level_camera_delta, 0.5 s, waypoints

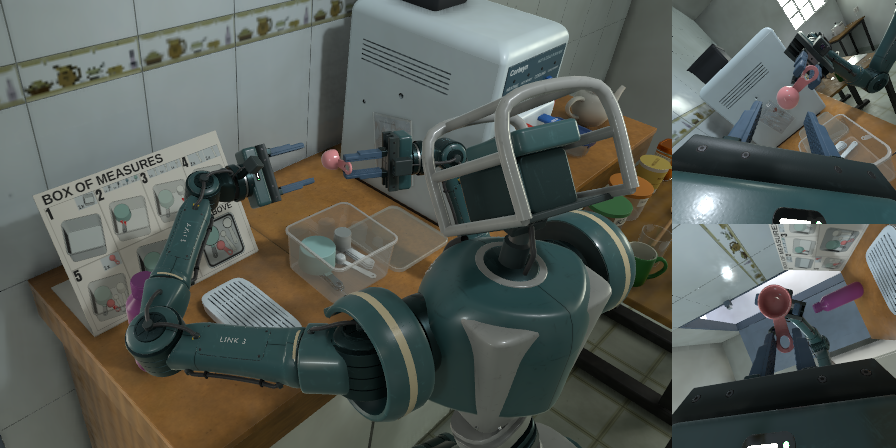R 68 631 1050, -96 4 -26, 9 98 -19, 24. L -26 634 1052, 84 0 55, 34 79 -51, 60. Base. Camera 956, 4 59 80, 100 -6 0

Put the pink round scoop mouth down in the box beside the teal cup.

R500500501500500500487 L547505523496496507500 B500500500
